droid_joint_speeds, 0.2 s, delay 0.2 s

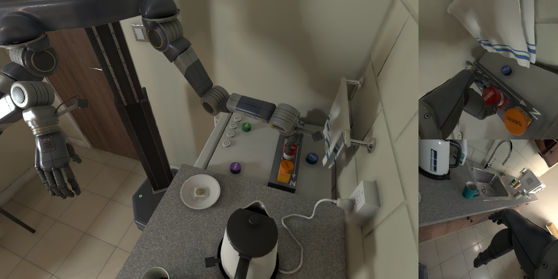R joints 52 63 -78 127 40 -98 59, 426 -159 302, 0 0 -100, 100 0 0, 96, tips 15 -12 123, 21 106 124, 4 106 125, -13 107 122, -28 104 102. L joints 39 43 -15 58 -25 -101 87, 452 557 148, 2 -3 -100, 50 -87 4, 39, tips 15 -19 124, 24 -73 125, 6 -73 125, -10 -42 56, -22 -41 51. Torso joints 748. Base. Camera 910 113 791, -68 18 -71, 32 94 -7

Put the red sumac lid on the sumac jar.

[0.00, 0.00, 0.00, -0.01, 0.00, 0.01, -0.01, 0.00, 0.000, 0.000, 0.000, 0.000, 0.000, 0.000, 0.000, 0.000, 0.000, 0.000, 0.000, 0.000, 0.000, 0.000, 0.000, -0.01, 0.02, 0.05, -0.06, 0.07, 0.01, -0.01, 0.74, 0.000, 0.000, 0.000, 0.000, 0.000, 0.000, 0.000, 0.000, 0.000, 0.000, 0.000, 0.000, 0.000, 0.000, 0.000, 0.000, 0.000, 0.000, 0.00]
